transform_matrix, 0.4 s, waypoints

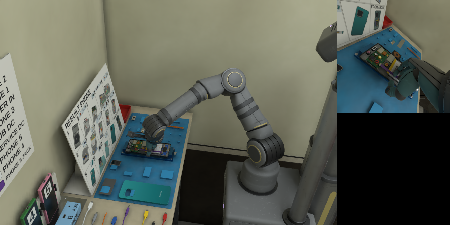R 476 -17 29, 14 14 -98, -5 -99 -15, 6, tips 15 26 90, 15 52 90, 6 37 62. Base. Camera 265 979 928, 12 -81 -57, -99 -16 3
matrix: 0.989 -0.051 0.136 0.476 -0.070 -0.988 0.138 -0.017 0.127 -0.146 -0.981 0.029; gripper: 0.006; thumb: 0.015 0.026 0.090; index: 0.015 0.052 0.090; middle: 0.006 0.037 0.062
base: 0.000 0.000 0.000

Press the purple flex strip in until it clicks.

matrix: 0.990 -0.049 0.131 0.475 -0.067 -0.988 0.141 -0.015 0.122 -0.148 -0.981 0.013; thumb: 0.015 0.026 0.091; index: 0.014 0.053 0.093
